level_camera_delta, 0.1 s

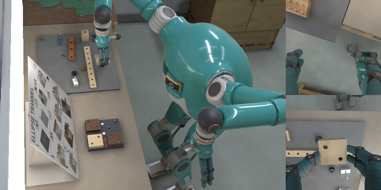R -73 1230 1362, 0 100 1, 27 1 -96, 52, tips 0 -35 145, 12 34 147, -12 34 147. L 274 1101 729, 0 100 0, -46 0 89, 126, tips 0 75 145, 12 -74 147, -12 -74 147. Base. Camera 1339, 7 73 68, 100 -9 0

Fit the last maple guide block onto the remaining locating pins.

R510503448499502500486t500518496i500486497m500486497 L500500500500500500500 B500500500
